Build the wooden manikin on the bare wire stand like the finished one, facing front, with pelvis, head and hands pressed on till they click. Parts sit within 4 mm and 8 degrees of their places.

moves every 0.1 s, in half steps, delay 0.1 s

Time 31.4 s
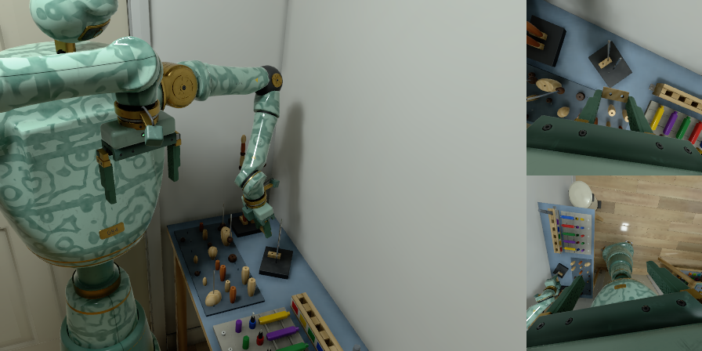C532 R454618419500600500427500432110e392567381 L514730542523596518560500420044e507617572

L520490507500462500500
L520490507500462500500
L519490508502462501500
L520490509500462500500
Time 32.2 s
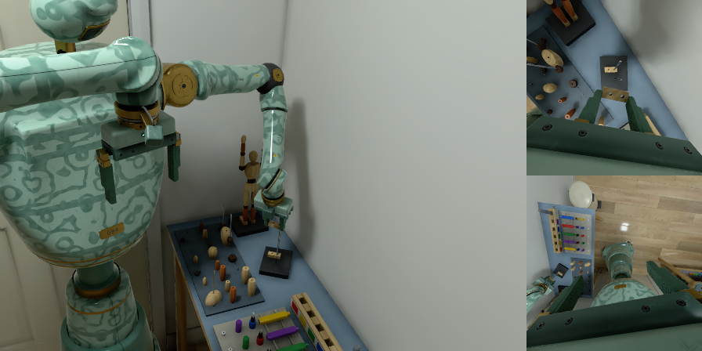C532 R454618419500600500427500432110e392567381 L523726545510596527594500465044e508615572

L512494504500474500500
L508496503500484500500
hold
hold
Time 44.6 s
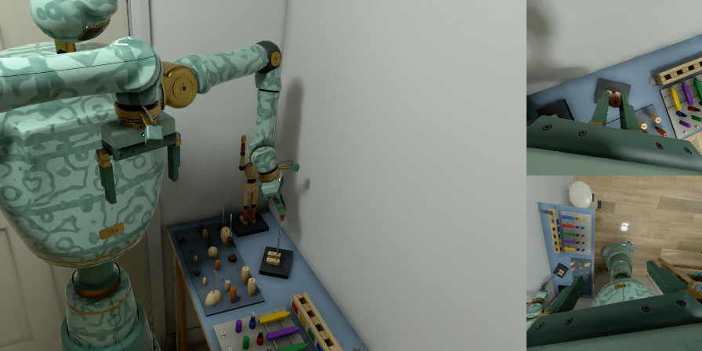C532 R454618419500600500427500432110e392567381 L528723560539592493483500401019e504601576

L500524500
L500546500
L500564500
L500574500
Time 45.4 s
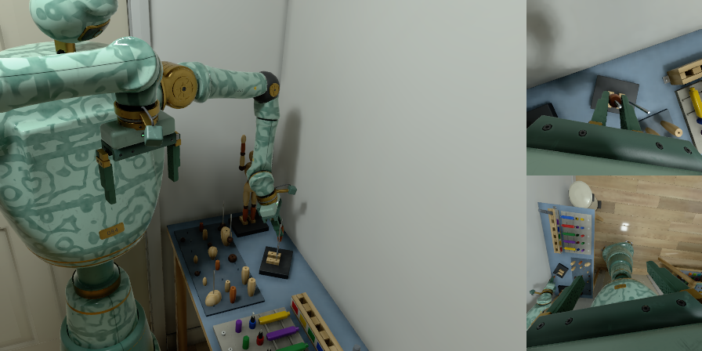C532 R454618419500600500427500432110e392567381 L528749560539592493483500401019e505626572

L500566500
L497546500
L497528500502498501510
L500512500500498500506
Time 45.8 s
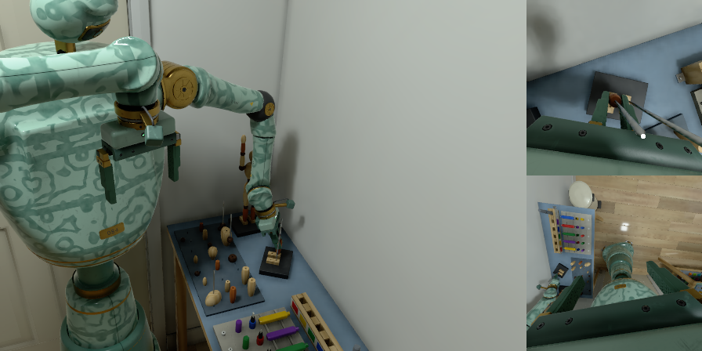C532 R454618419500600500427500432110e392567381 L528760560539592494483500401029e502637569

L500504500500500500500
hold
hold
L500498500
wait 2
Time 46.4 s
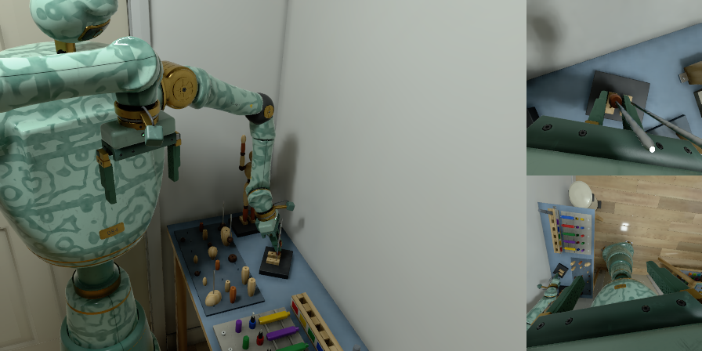C532 R454618419500600500427500432110e392567381 L528760560539592494483500401025e502638569

hold
L500486500
L496468499
L480446503
L464430506
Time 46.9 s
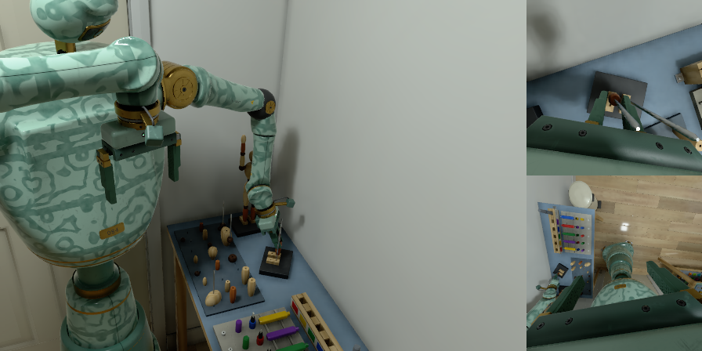C532 R454618419499600500427500432110e392567382 L527754560539592494483500401025e504631571

L447422509500496500500
L433420509500492500500
L423428509500490500500
L415438509499486502500
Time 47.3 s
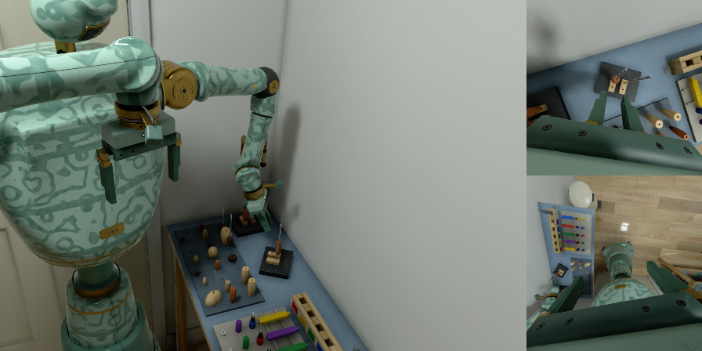C532 R454618419499600500427500432110e392567382 L514738562539592496488501401025e504617575

L405450509499482502500
L399464507500478500500
L394478508500476500500
L390490510500472500500
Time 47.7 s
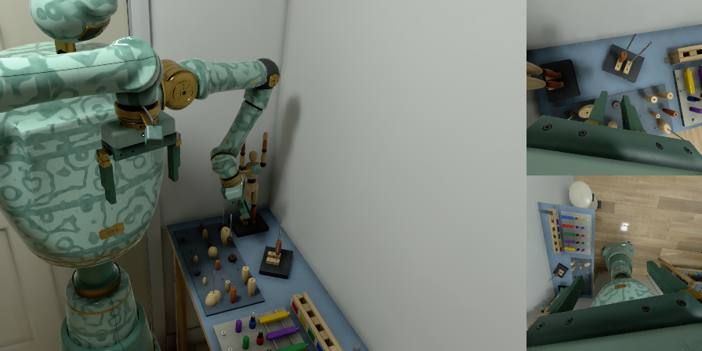C532 R454618419499600500427500432110e392567382 L493729563539592502503500400025e504615576

L395506513500470500500
L395518516500470500500e477576501
L399532521500470500500e470586498
L405544523500470500500
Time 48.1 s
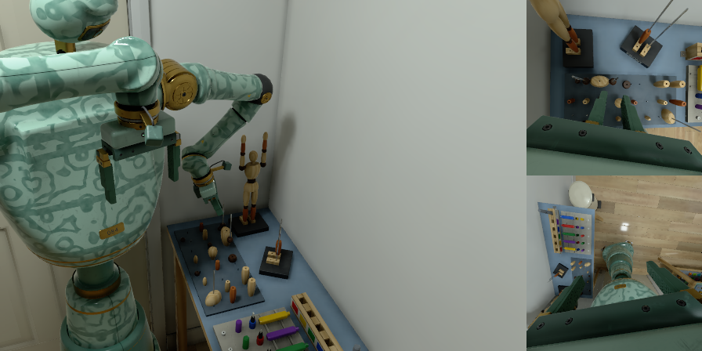C532 R454618419500600500427500432110e392567381 L471733567538592510525500403025e499631576

L411554528500470500500
L416562529500468500500
L420566529502470501500
L423570529500472503500
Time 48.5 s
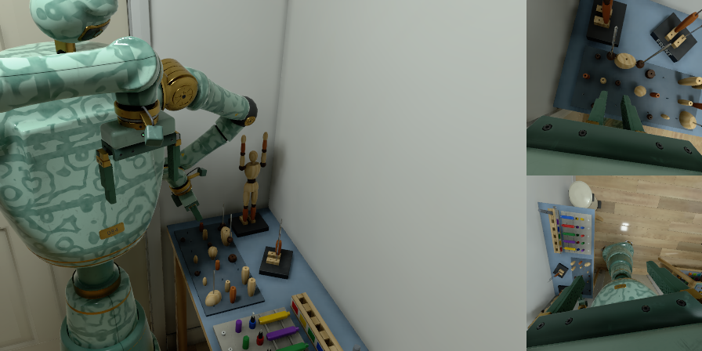C532 R454618420500600500427500432110e392567381 L453746573535592518546500411025e487648576

L438574522500476503500
L456574518502482501500
L476560510500490500500
L492538504
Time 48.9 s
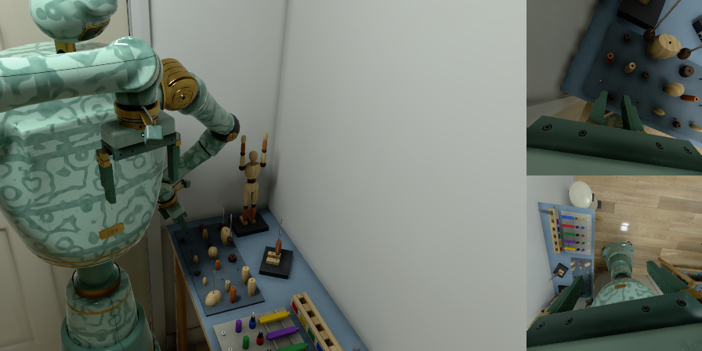C532 R454618419500600500427500432110e392567381 L443761577532592522558500418025e476659573

L500518500
hold
hold
hold
hold
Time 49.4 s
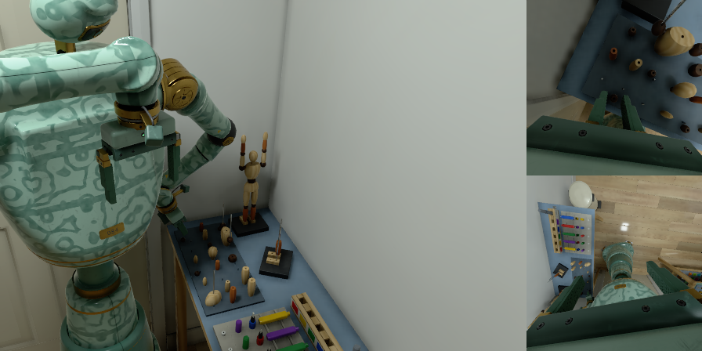C532 R454618419500600500427500432110e392567381 L443763577532592522558500418025e475660573

L500500500
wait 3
L501510498
L502520497e499514484
L502532497
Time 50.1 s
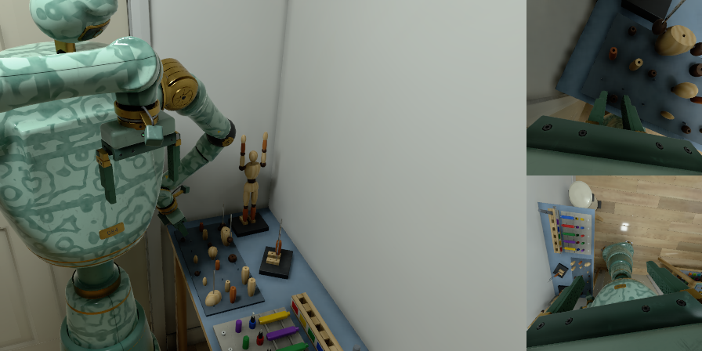C532 R454618420500600500427500432110e392567381 L443765577532592522558500418025e474662571

L501538498
L500534500
L500522500
L500510500
